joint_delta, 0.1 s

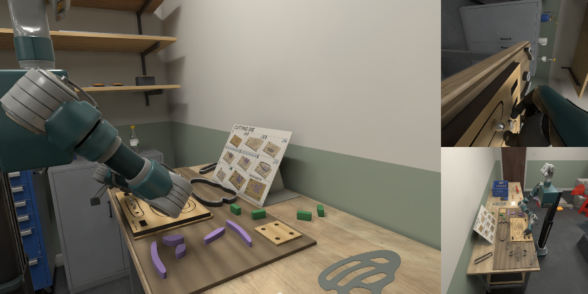R joints 45 -1 -104 109 -10 -67 6, 302 283 46, 76 13 -64, -17 99 0, 12, tips 15 28 124, 15 65 125, 6 44 74, -10 40 66, -21 40 59. Torso joints 819. Base. Camera 108 -782 416, 46 87 -19, 88 -48 -5

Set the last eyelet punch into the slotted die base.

R498502498497496504502501t500500500i500500500m500500499r500500500l500500500 B500500500
